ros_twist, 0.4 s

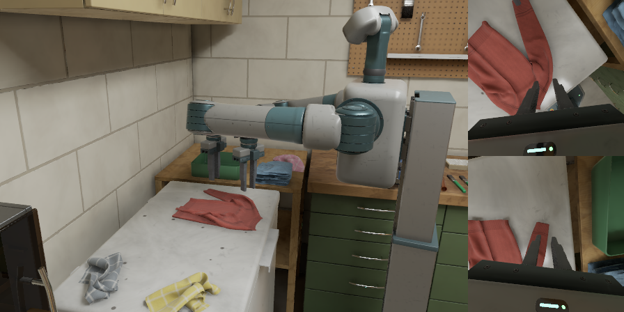R 674 -157 74, -1 0 -100, -14 -99 0, 28. L 489 -87 84, 0 0 -100, -42 -91 0, 37. Base. Camera -35 1243 665, 38 -87 -30, -91 -40 1

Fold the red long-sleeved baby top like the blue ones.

right_twist: {linear: {x: 0.002, y: 0.009, z: -0.004}, angular: {x: 0.00, y: 0.00, z: 0.02}}
right_gripper: {position: 0.028}
left_twist: {linear: {x: -0.002, y: -0.021, z: -0.002}, angular: {x: 0.01, y: 0.01, z: -0.06}}
left_gripper: {position: 0.037}
cmd_vel: {linear: {x: 0.000, y: 0.000}, angular: {z: 0.000}}
